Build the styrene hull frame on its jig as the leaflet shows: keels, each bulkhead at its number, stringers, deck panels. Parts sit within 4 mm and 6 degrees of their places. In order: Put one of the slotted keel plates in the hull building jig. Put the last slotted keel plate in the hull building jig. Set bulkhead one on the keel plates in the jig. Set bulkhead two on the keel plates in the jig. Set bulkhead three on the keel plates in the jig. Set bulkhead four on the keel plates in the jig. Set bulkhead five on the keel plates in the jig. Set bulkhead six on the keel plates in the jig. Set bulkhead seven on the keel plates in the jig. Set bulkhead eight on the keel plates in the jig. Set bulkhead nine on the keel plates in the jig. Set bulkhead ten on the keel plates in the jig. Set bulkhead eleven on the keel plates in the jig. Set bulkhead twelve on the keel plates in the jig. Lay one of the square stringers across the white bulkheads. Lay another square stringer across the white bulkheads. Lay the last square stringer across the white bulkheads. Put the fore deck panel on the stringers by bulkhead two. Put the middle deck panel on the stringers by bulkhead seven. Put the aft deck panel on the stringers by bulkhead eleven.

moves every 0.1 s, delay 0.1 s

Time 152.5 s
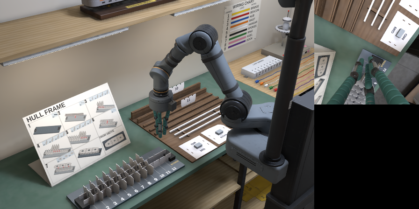C531 R510751609501600500597499525018e545634589

R517497552500519500500
R515498553500519500500
R513497554500519500500
R511497554501519500500
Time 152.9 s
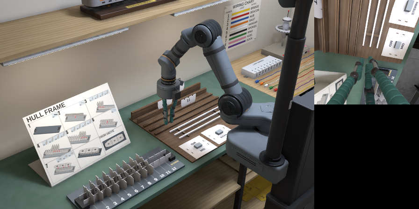C531 R517750632501600499600499496018e549636604

R510497554501519500500
R508498554500519500500
R506497554500519500500e502514532
R504497555501519500500
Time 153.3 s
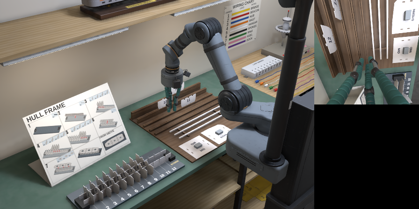C531 R520749656501600499595498468018e550640619

R503497554501519501500
R503497555501518501500
R502497555501518501500
R502497555501519501500
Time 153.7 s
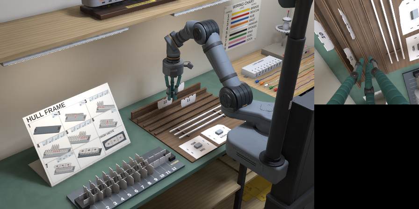C531 R522747680501600499582499442018e551649635

R502498553501517501500
R502498550501514501500
R501499544501509501500
R500501538502505501500
